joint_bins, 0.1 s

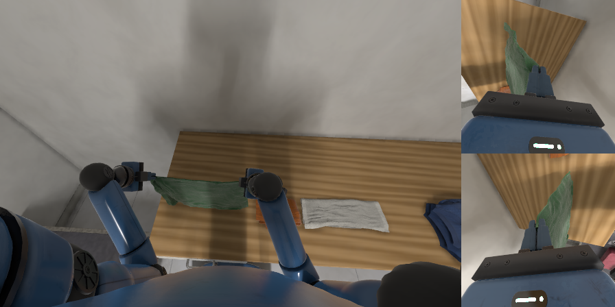R joints -29 -5 134 -4 -98 -62, 427 -39 1122, 49 19 -85, -87 5 -49, 6. L joints 32 -3 133 26 -109 -109, 428 325 1129, 48 -19 -85, 87 5 48, 3. Torso joints 841. Base. Head 3 54. Camera 102 3 1757, 58 3 -81, 5 -100 0

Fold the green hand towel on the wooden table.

131 129 122 131 131 126 0 126 129 121 126 131 127 3 128 128 128 128 128 128
